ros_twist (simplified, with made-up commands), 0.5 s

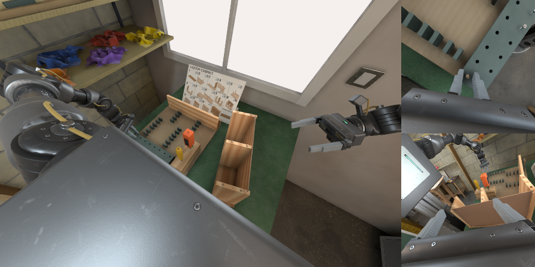R 502 -105 396, -54 77 -34, 84 47 -27, 110. L 277 652 61, 12 -28 -95, -92 -40 0, 22. Base. Head 34 55. Camera 110 41 763, 47 32 -82, 56 -83 0

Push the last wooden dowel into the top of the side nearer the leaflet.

right_twist: {linear: {x: 0.000, y: 0.000, z: 0.000}, angular: {x: 0.00, y: 0.00, z: 0.00}}
right_gripper: {position: 0.110}
left_twist: {linear: {x: 0.000, y: 0.000, z: -0.001}, angular: {x: 0.00, y: 0.00, z: 0.00}}
left_gripper: {position: 0.000}
cmd_vel: {linear: {x: 0.000, y: 0.000}, angular: {z: 0.000}}
head: {pan: 0.00, tilt: 0.00}
